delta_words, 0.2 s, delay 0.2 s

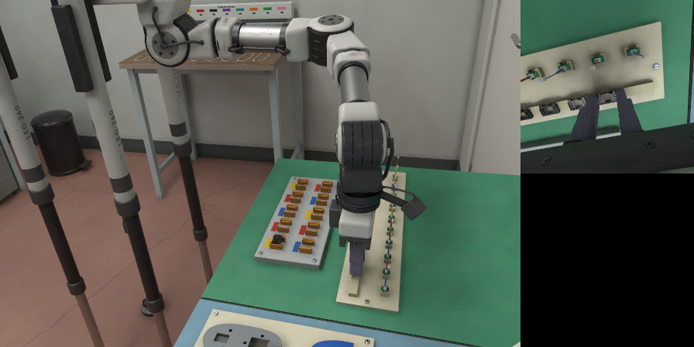R 123 519 581, 0 100 0, -29 0 -96, 24. Base. Camera 1346, -4 50 87, 100 8 0

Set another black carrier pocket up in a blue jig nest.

R left 1 up 9 away 1 tipaway 0 close 4 B500500500
